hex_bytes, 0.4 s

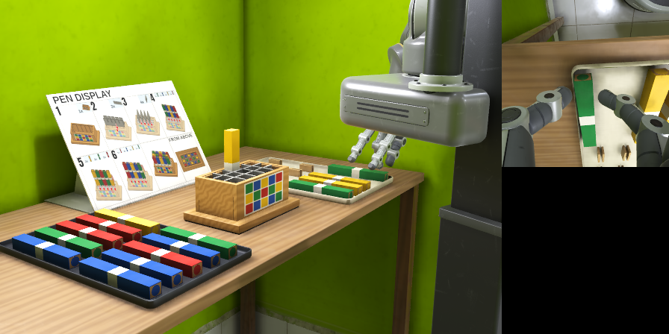R 365 369 1582, -13 99 6, -66 -4 -75, 33, tips 0 -29 176, 30 123 158, 0 27 178, -30 125 157. Base. Camera 433, 0 24 97, 100 0 0

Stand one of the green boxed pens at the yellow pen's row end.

82291C8C78017FF80ECC3800800800800800800800800800800800800800800800
